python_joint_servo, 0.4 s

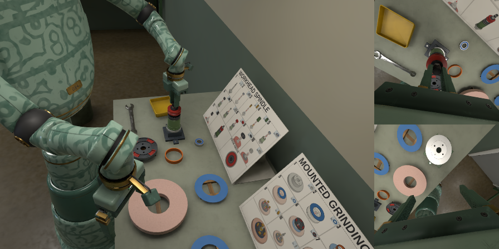R joints 30 -10 11 89 96 157 100, 468 -238 279, 0 0 -100, 0 -100 0, 110. L joints 24 51 -51 106 81 -100 -47, 343 296 184, -1 1 -100, 86 -52 -1, 20. Torso joints 606. Base. Camera 684 -469 811, -25 70 -67, 92 39 6
right.servo_j([0.529, -0.173, 0.183, 1.546, 1.682, 2.749, 1.753])
right.gripper.move(0.110)
left.servo_j([0.412, 0.898, -0.882, 1.849, 1.409, -1.738, -0.825])
left.gripper.move(0.020)
torso.move(0.606)
base.move(0.000, 0.000, 0.000)

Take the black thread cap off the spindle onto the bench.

left.servo_j([0.417, 0.905, -0.878, 1.864, 1.426, -1.752, -0.745])
left.gripper.move(0.000)
